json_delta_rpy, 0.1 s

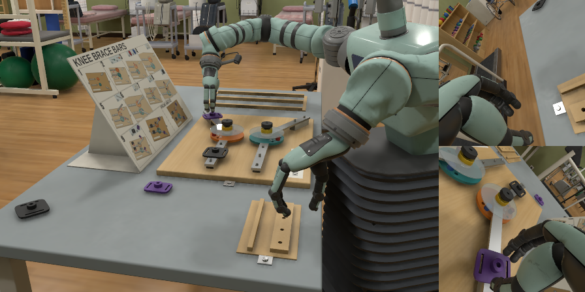R 539 -206 69, 0 -1 -100, 38 93 -1, 30, tips 13 17 104, 20 60 105, 5 61 105. L 538 485 120, 0 0 -100, -100 0 0, 31, tips 12 -18 105, 20 -61 106, 5 -61 106. Base. Camera 759 996 432, -18 -91 -37, -98 20 -1

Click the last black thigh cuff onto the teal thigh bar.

{"right": {"position": {"x": -1.8, "y": -2.3, "z": 11.6}, "rotation": {"roll": 0.0, "pitch": 0.0, "yaw": -1.6}, "grip": 0.36, "thumb": {"thumb_x": 0.1, "thumb_y": -2.5, "thumb_z": 0.9}, "index": {"index_x": 0.0, "index_y": 2.8, "index_z": 0.0}, "middle": {"middle_x": 0.0, "middle_y": 3.0, "middle_z": 0.0}}}
